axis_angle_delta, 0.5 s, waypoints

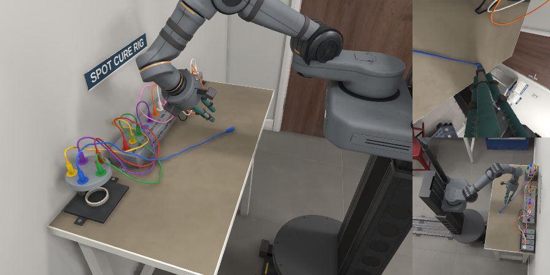R 496 60 103, -26 -58 -77, 63 -71 32, 23. Base. Camera 234 837 632, 26 -75 -61, -95 -32 -1

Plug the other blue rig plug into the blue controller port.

position: -1.2 -2.9 -4.2; rotation: -0.52 0.30 -0.80 10.2
base: 0.0 0.0 0.0
